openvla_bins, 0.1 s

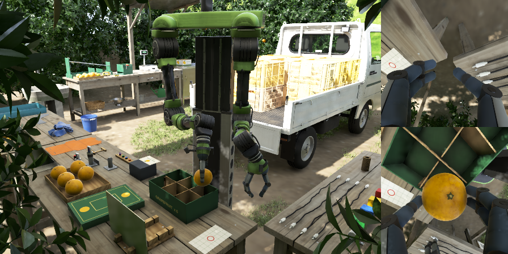R 55 213 1305, 0 94 34, 9 -34 94, 71, tips 0 -45 145, 12 43 147, -12 44 147. L 283 287 1248, -6 100 5, 99 5 14, 29, tips 0 24 145, 12 -23 147, -12 -22 146. Base. Camera 1590, -1 -95 -30

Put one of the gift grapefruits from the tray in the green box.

128 129 129 128 128 128 114 128 128 128 128 128 128 128 128 128 128 128 128 128 128 128 60 128 128 128 128 128 128 128 128 128 128 128 128
